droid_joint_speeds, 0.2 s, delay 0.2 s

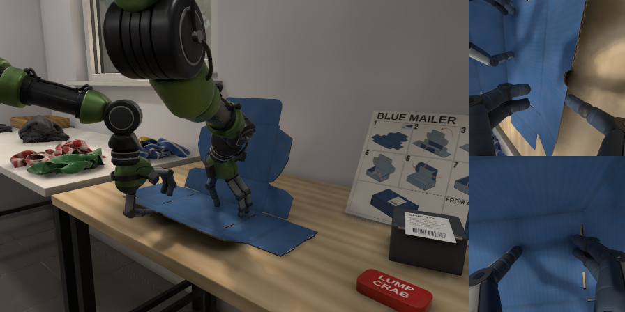R joints -23 4 67 40 -49 88, 481 -16 21, 24 -4 -97, -4 -100 3, 78, tips 0 -48 145, 12 47 147, -12 47 147. L joints -39 -21 94 1 -75 38, 332 78 44, 62 -2 -78, -78 2 -62, 48, tips 0 34 130, 12 -30 131, -12 -31 130. Torso joints 796. Base. Camera -135 -561 330, 74 64 -21, 65 -76 1

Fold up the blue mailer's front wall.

[0.00, -0.01, 0.02, 0.00, 0.00, 0.01, 0.31, 0.000, 0.000, 0.000, 0.000, 0.000, 0.000, 0.000, 0.000, 0.000, 0.48, 0.23, 0.00, 0.08, -0.54, -0.47, 0.74, 0.000, 0.000, 0.000, 0.000, 0.000, 0.000, 0.000, 0.000, 0.000, 0.000, 0.000, 0.000, 0.00]
